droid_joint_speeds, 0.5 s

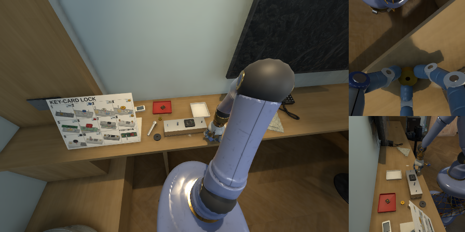R joints 24 22 1 132 -2 26 -44, 369 -138 17, 0 -1 -100, 93 37 0, 20, tips 0 -17 146, 17 10 146, -15 9 146. Torso joints 433. Camera 15 142 701, 62 -8 -78, -12 -99 0

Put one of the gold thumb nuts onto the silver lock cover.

[0.04, -0.18, 0.08, -0.06, -0.03, 0.25, -0.22, 0.96, 0.000, -0.006, 0.002, 0.007, 0.003, 0.003, -0.009, 0.005, 0.005, 0.000]
